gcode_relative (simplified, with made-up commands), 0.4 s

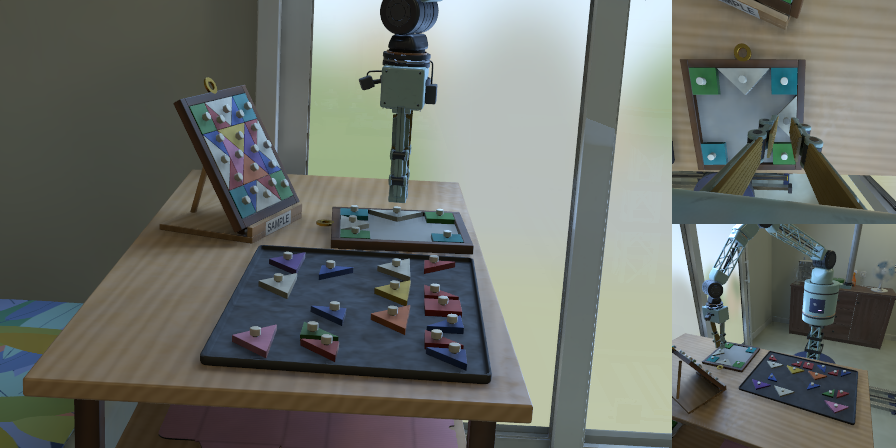R 827 -455 829, 0 0 -100, -9 -100 0, 25. Camera 863 1669 1293, 4 -97 -25, -100 -5 4

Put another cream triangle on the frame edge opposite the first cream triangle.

G91 G1 X0.7 Y69.5 Z14.3
